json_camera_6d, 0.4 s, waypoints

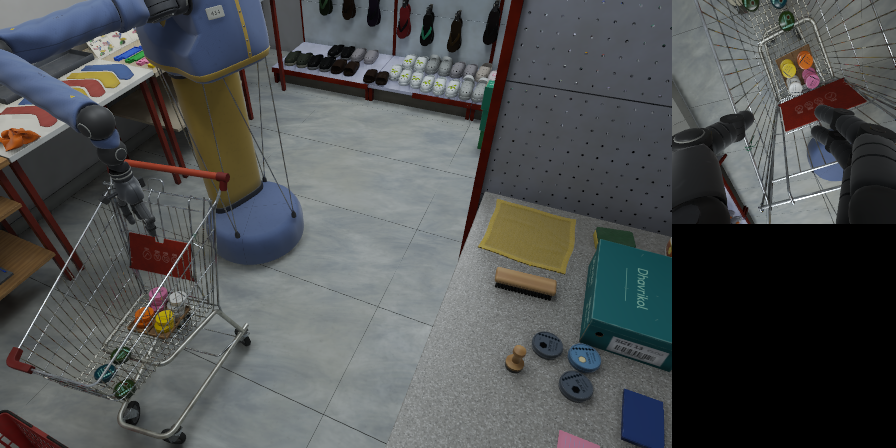R -605 -2 1444, 5 75 66, -72 -43 54, 79, tips 0 -52 176, 15 50 178, -15 49 178. Base. Camera 1893, -5 -72 -69
{"arm": {"position": [-0.605, -0.002, 1.444], "rotation": [-0.688, 0.505, -0.521, -0.724, -0.425, 0.543], "gripper": 0.079, "thumb": [0.000, -0.052, 0.176], "index": [0.015, 0.050, 0.178], "middle": [-0.015, 0.049, 0.178]}, "base": [0.000, 0.000, 0.000]}

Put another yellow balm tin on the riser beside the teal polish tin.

{"arm": {"position": [-0.651, 0.086, 1.486], "rotation": [-0.244, 0.644, -0.725, -0.970, -0.165, 0.180], "gripper": 0.079, "thumb": [0.000, -0.052, 0.176], "index": [0.015, 0.050, 0.178], "middle": [-0.015, 0.050, 0.178]}, "base": [0.000, 0.000, -0.001]}
